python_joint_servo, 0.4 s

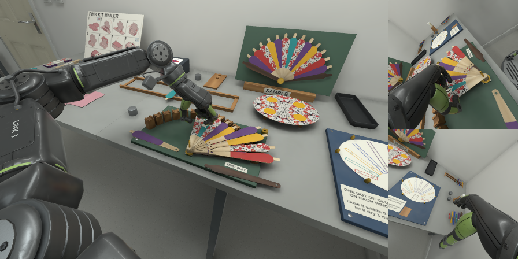R joints 143 63 -97 85 97 -98 22, 440 -385 1163, 0 0 -100, 100 0 0, 96, tips 15 -12 123, 21 106 124, 4 106 125, -13 107 122, -28 104 102. L joints 109 71 -100 98 126 -69 -48, 446 286 916, 2 -5 -100, -33 94 -6, 21, tips 17 -21 107, 17 -72 108, 6 -43 74, -10 -41 66, -22 -39 60. Torso joints 272. Base. Head 35 40. Camera 90 50 1251, 63 44 -64, 58 -82 0
right.servo_j([2.497, 1.092, -1.695, 1.479, 1.690, -1.708, 0.388])
right.gripper.move(0.096)
right.move_thumb(0.015, -0.012, 0.123)
right.move_index(0.021, 0.106, 0.124)
right.move_middle(0.004, 0.106, 0.125)
right.move_ring(-0.013, 0.107, 0.122)
right.move_little(-0.028, 0.104, 0.102)
left.servo_j([1.902, 1.245, -1.741, 1.716, 2.196, -1.198, -0.832])
left.gripper.move(0.021)
left.move_thumb(0.017, -0.021, 0.107)
left.move_index(0.017, -0.072, 0.108)
left.move_middle(0.006, -0.043, 0.074)
left.move_ring(-0.010, -0.041, 0.066)
left.move_little(-0.022, -0.039, 0.060)
torso.move(0.272)
base.move(0.000, 0.000, 0.000)
head.move(0.616, 0.693)

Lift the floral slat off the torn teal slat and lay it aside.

right.servo_j([2.497, 1.093, -1.695, 1.480, 1.690, -1.708, 0.388])
left.servo_j([1.900, 1.259, -1.746, 1.729, 2.174, -1.186, -0.803])
left.move_index(0.016, -0.072, 0.108)
left.move_ring(-0.010, -0.040, 0.065)
left.move_little(-0.021, -0.039, 0.060)
